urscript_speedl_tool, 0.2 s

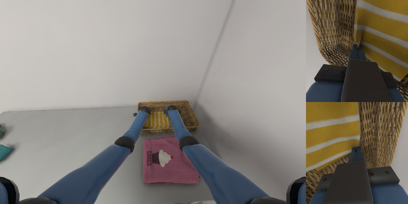R 139 756 679, -4 81 58, -6 -59 81, 3. L -74 756 664, -4 81 58, 6 59 -81, 3. Base. Head 0 42. Camera 1600, 0 67 74, 100 0 0

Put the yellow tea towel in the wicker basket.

speedl(in_tool([0.000, 0.008, -0.001, -0.05, -0.03, 0.03]), a=5) # right
rq_move(196) # right
speedl(in_tool([0.001, -0.007, 0.001, 0.05, 0.01, 0.00]), a=5) # left
rq_move(194) # left
set_base([0.000, 0.000, 0.00])
set_head([0.00, 0.00])
